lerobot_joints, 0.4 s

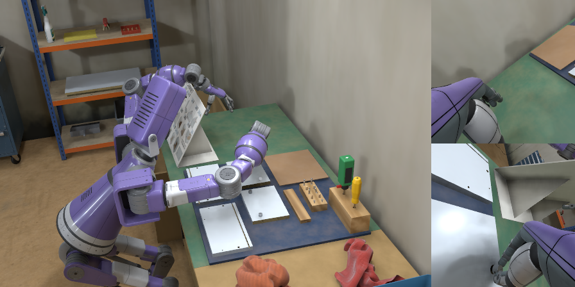R joints 130 9 -76 65 115 -74 -88, 583 123 890, 35 28 -89, -69 72 -5, 2, tips 14 35 125, 16 60 125, 7 44 68, -10 42 59. L joints 35 114 26 105 105 -70 25, 503 364 1013, 0 0 -100, -100 1 0, 96, tips 15 12 123, 21 -106 124, 4 -106 125, -13 -107 122. Torso joints 223. Base. Camera 136 -1660 1999, 14 86 -49, 98 -20 -6
{"right_j1.pos": 130.4, "right_j2.pos": 8.9, "right_j3.pos": -75.8, "right_j4.pos": 65.3, "right_j5.pos": 115.3, "right_j6.pos": -74.1, "right_j7.pos": -87.8, "right_grip.pos": 2, "right_thumb_x.pos": 14.0, "right_thumb_y.pos": 34.6, "right_thumb_z.pos": 124.7, "right_index_x.pos": 16.2, "right_index_y.pos": 59.5, "right_index_z.pos": 125.5, "right_middle_x.pos": 6.7, "right_middle_y.pos": 44.1, "right_middle_z.pos": 67.6, "right_ring_x.pos": -9.9, "right_ring_y.pos": 42.0, "right_ring_z.pos": 59.4, "left_j1.pos": 35.2, "left_j2.pos": 114.0, "left_j3.pos": 26.0, "left_j4.pos": 104.8, "left_j5.pos": 104.6, "left_j6.pos": -69.8, "left_j7.pos": 25.0, "left_grip.pos": 100, "left_thumb_x.pos": 15.0, "left_thumb_y.pos": 12.0, "left_thumb_z.pos": 123.1, "left_index_x.pos": 21.1, "left_index_y.pos": -105.7, "left_index_z.pos": 124.2, "left_middle_x.pos": 4.0, "left_middle_y.pos": -106.2, "left_middle_z.pos": 125.3, "left_ring_x.pos": -12.6, "left_ring_y.pos": -106.9, "left_ring_z.pos": 121.5, "t1.pos": 223.1, "forward.pos": 0.0, "left.pos": 0.0, "turn_left.pos": 0.0}

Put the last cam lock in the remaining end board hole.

{"right_j1.pos": 130.2, "right_j2.pos": 8.8, "right_j3.pos": -75.8, "right_j4.pos": 65.2, "right_j5.pos": 115.2, "right_j6.pos": -74.5, "right_j7.pos": -88.9, "right_grip.pos": 0, "right_thumb_x.pos": 14.8, "right_thumb_y.pos": 39.7, "right_thumb_z.pos": 123.5, "right_index_x.pos": 16.7, "right_index_y.pos": 55.0, "right_index_z.pos": 124.2, "right_middle_x.pos": 6.7, "right_middle_y.pos": 44.1, "right_middle_z.pos": 67.7, "right_ring_x.pos": -9.9, "right_ring_y.pos": 42.0, "right_ring_z.pos": 59.5, "left_j1.pos": 35.2, "left_j2.pos": 114.0, "left_j3.pos": 26.0, "left_j4.pos": 104.8, "left_j5.pos": 104.6, "left_j6.pos": -69.8, "left_j7.pos": 25.0, "left_grip.pos": 100, "left_thumb_x.pos": 15.0, "left_thumb_y.pos": 12.0, "left_thumb_z.pos": 123.1, "left_index_x.pos": 21.1, "left_index_y.pos": -105.7, "left_index_z.pos": 124.2, "left_middle_x.pos": 4.0, "left_middle_y.pos": -106.2, "left_middle_z.pos": 125.3, "left_ring_x.pos": -12.6, "left_ring_y.pos": -106.9, "left_ring_z.pos": 121.5, "t1.pos": 223.1, "forward.pos": 0.0, "left.pos": -0.1, "turn_left.pos": 0.0}
